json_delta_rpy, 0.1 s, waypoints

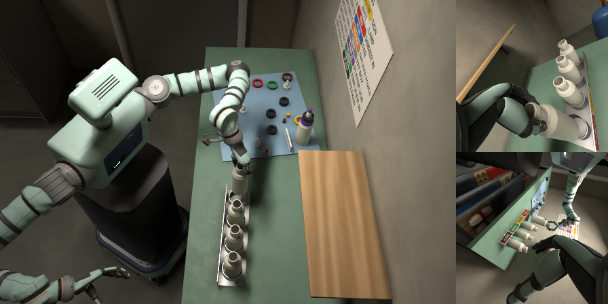R 406 -378 247, 84 9 -53, -10 99 0, 81, tips 13 -10 103, 18 89 104, 3 90 105. L 493 151 237, 0 1 -100, -96 26 1, 26, tips 14 -19 104, 21 -57 105, 5 -58 105. Base. Camera 792 -420 1306, -29 47 -83, 85 53 0

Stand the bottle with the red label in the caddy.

{"right": {"position": {"x": -0.1, "y": -0.2, "z": 0.0}, "rotation": {"roll": -0.2, "pitch": -0.7, "yaw": 0.1}, "thumb": {"thumb_x": -0.1, "thumb_y": 0.1, "thumb_z": 0.0}, "index": {"index_x": 0.1, "index_y": -0.1, "index_z": 0.0}, "middle": {"middle_x": 0.0, "middle_y": -0.1, "middle_z": 0.0}}, "left": {"position": {"x": 0.9, "y": -11.4, "z": -10.6}, "rotation": {"roll": -0.8, "pitch": -0.3, "yaw": 3.8}, "grip": 0.15, "thumb": {"thumb_x": 2.7, "thumb_y": -25.9, "thumb_z": -9.0}, "index": {"index_x": -2.4, "index_y": 14.0, "index_z": -4.3}, "middle": {"middle_x": -0.1, "middle_y": 13.0, "middle_z": -5.0}}, "base": {"forward": 0.0, "left": 0.0, "turn_left": -0.1}}
